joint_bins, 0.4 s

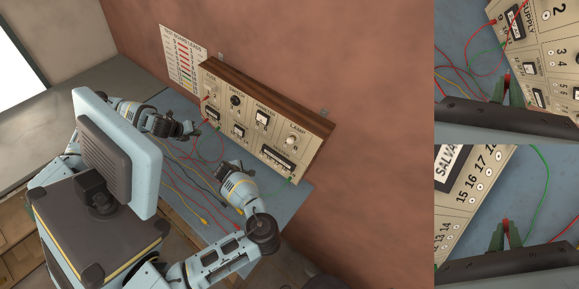R joints 126 27 -115 101 -124 69 -51, 616 -143 100, 62 -12 -78, -57 -75 -34, 12. L joints 127 39 -91 117 59 -74 132, 562 113 245, 71 -15 -69, 49 -61 63, 12. Torso joints 435. Base. Camera 113 -419 1099, 44 40 -81, 68 -74 0

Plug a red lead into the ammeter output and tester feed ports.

123 145 127 124 111 74 90 0 120 93 135 114 105 150 136 0 128 128 128 128
